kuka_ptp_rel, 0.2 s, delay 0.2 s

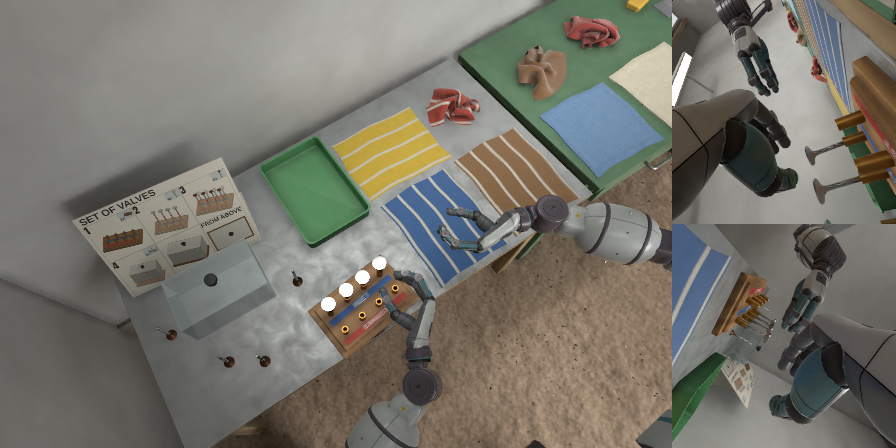R joints 91 69 -60 106 -14 31 2, 797 -222 174, 88 47 -1, -47 88 0, 41, tips 21 27 153, 30 88 155, 6 89 154. L joints 81 41 -60 129 -16 -45 -11, 753 4 156, 100 9 -3, -10 98 -18, 34, tips 21 -31 154, 30 -85 155, 6 -86 155. Torso joints 292. Base. Camera 526 261 1268, 37 -20 -91, -58 -81 -6

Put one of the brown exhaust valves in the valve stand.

R: GRIP(41.4)
L: PTP_REL {A1 -1.44, A2 0.01, A3 3.54, A4 1.53, A5 2.71, A6 -2.64, A7 5.73}
L: GRIP(34.7)
